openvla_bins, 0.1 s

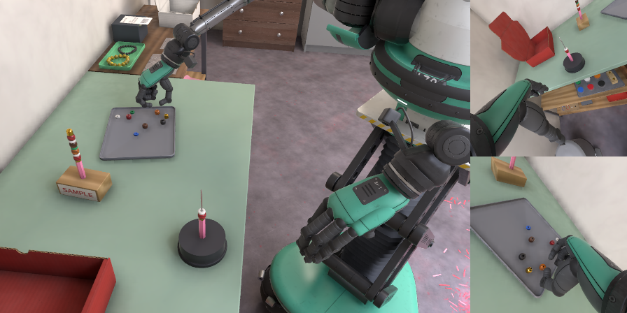R -234 -147 1080, -5 77 63, -92 21 -32, 9, tips 17 30 107, 18 64 108, 7 44 74, -9 40 65, -21 39 59. L 165 131 592, -6 77 64, 97 -10 21, 96, tips 15 12 123, 21 -106 124, 4 -106 125, -13 -107 122, -28 -104 102. Camera 617, 5 -77 -64

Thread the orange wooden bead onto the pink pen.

128 128 128 128 128 128 24 128 128 128 128 128 128 128 128 128 128 128 128 128 128 128 128 128 128 128 128 128 255 128 128 128 128 128 128 128 128 128 128 128 128 128 128 128
